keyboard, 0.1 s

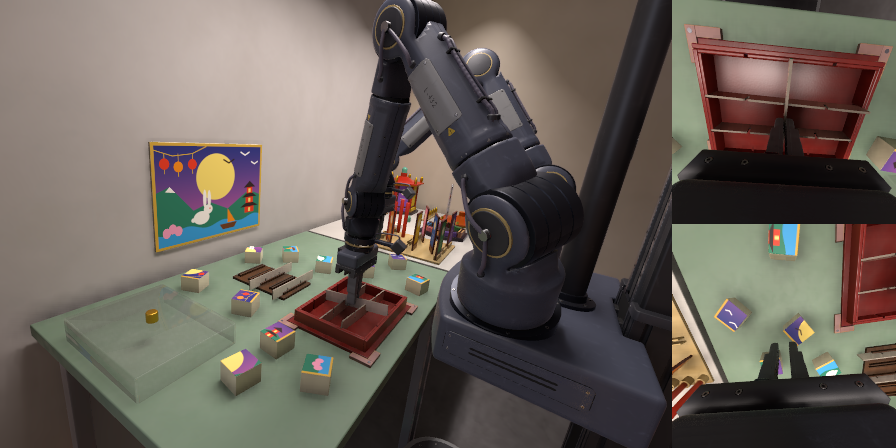R 145 285 919, 0 100 0, -58 -1 -82, 14. L 74 359 668, 0 100 0, -52 0 -85, 3. Base. Camera 404, 3 27 96, 100 -10 0

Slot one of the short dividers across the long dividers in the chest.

L> f3
